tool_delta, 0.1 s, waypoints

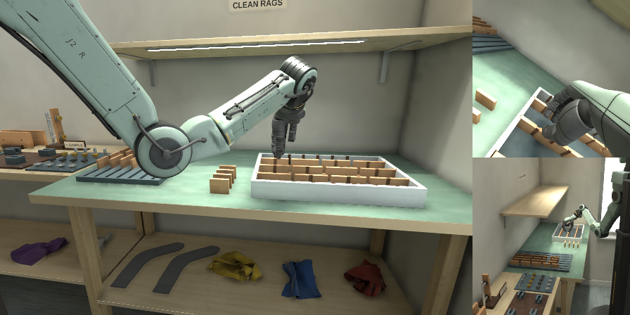R 129 196 736, -4 99 9, 15 -9 99, 15, tips 20 39 149, 31 73 150, 8 73 150, -13 48 80. Base. Camera 295, 0 28 96, 100 2 0

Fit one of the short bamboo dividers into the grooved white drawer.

R610501508506496501499t500500500i500500500m500500500r500500500 B500500500
